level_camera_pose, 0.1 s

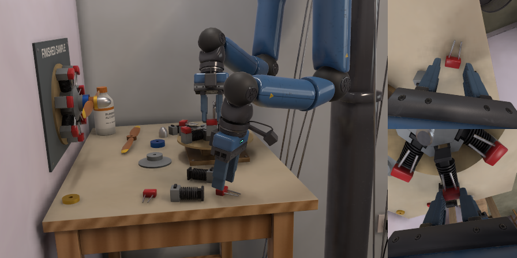R 40 255 1110, -4 92 -40, 99 -1 -12, 29. L 56 361 913, -18 98 10, -49 0 -87, 44. Base. Camera 396, -1 25 97, 100 4 0
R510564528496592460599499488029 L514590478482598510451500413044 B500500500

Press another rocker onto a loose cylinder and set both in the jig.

R510566527496591460599500489001 L514593479482598510450500413044
